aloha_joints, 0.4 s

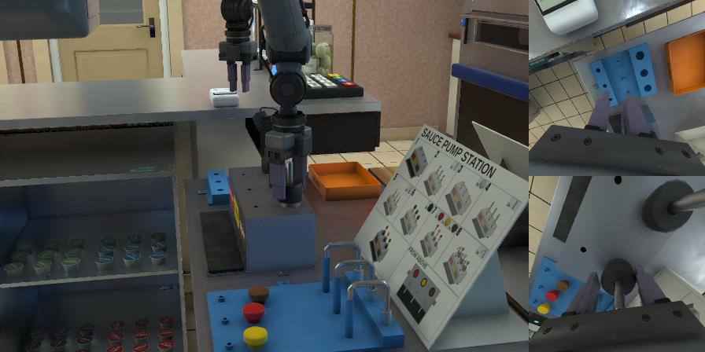R joints 92 18 -129 95 -52 -1 -146, 451 -117 150, 0 0 -100, 74 67 -1, 59. L joints 112 65 -130 112 -69 2 14, 416 384 275, 0 0 -100, 86 -51 0, 26. Torso joints 581. Base. Camera 217 -1286 561, 15 94 -31, 99 -16 -2
[1.963, 1.130, -2.261, 1.955, -1.205, 0.030, 0.244, 0.27, 1.610, 0.309, -2.244, 1.653, -0.914, -0.011, -2.548, 0.62, 0.581, 0.000, 0.000, 0.000]

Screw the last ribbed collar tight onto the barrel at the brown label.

[1.963, 1.130, -2.261, 1.957, -1.204, 0.029, 0.245, 0.27, 1.610, 0.313, -2.244, 1.656, -0.910, -0.015, -2.549, 0.51, 0.581, 0.000, 0.000, 0.000]
